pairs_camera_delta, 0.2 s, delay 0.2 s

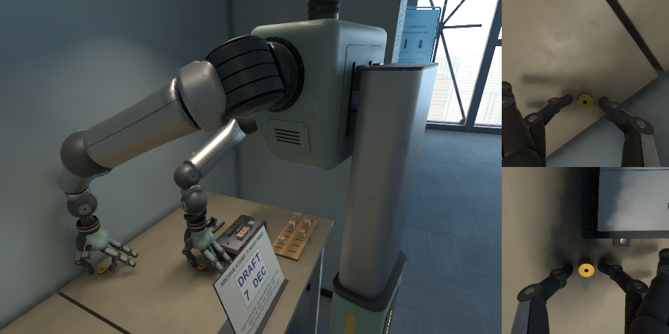R -161 319 902, 3 93 37, 92 12 -37, 37, tips 0 -28 144, 23 103 129, 0 27 146, -23 102 129. L -483 326 893, 3 93 38, -97 11 -20, 39, tips 0 30 145, 23 -103 129, 0 -28 146, -23 -103 129. Base. Camera 1423, -3 -93 -37

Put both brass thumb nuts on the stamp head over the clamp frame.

R: position x=+1 y=+3 z=+1 rotation rx=-0.1 ry=+0.1 rz=-0.2 grip=+9 thumb thumb_x=+0 thumb_y=-5 thumb_z=+2 index index_x=+0 index_y=+0 index_z=+0 middle middle_x=+0 middle_y=+4 middle_z=+2 ring ring_x=+0 ring_y=+1 ring_z=-1 | L: position x=+0 y=+2 z=+1 grip=+1 thumb thumb_x=+0 thumb_y=+1 thumb_z=+0 index index_x=+0 index_y=+1 index_z=+0 middle middle_x=+0 middle_y=+0 middle_z=+0 ring ring_x=+0 ring_y=+1 ring_z=+0 | base forward=+0 left=+0 turn_left=+0.0
